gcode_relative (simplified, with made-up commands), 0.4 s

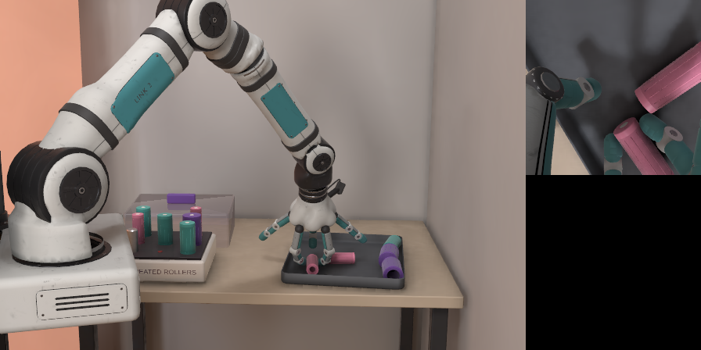R 581 379 30, 11 33 -94, -30 -89 -35, 48, tips 0 -30 146, 110 -36 132, 20 26 146, -19 26 146, -110 -36 131. Base. Camera 84 -1135 554, 24 95 -22, 97 -25 0

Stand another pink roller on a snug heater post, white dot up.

G91 G1 X-0.1 Y-0.8 Z19.8 A-0.7 B-0.3 C0.0 S46.1
M100 (middle) -0.7 -0.9 0.1
M100 (ring) 1.1 -0.6 0.1
